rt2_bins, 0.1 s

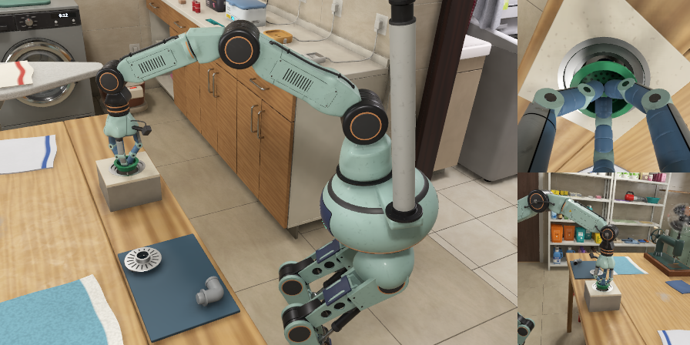R 616 -49 112, -3 1 -100, 85 53 -2, 2, tips 0 -9 146, 8 5 146, -8 4 146. Base. Camera 290 1215 831, -4 -86 -51, -100 3 3

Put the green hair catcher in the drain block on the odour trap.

0 128 128 126 128 128 128 255 128 128 128 128 128 128 128 128 128 128 128 128
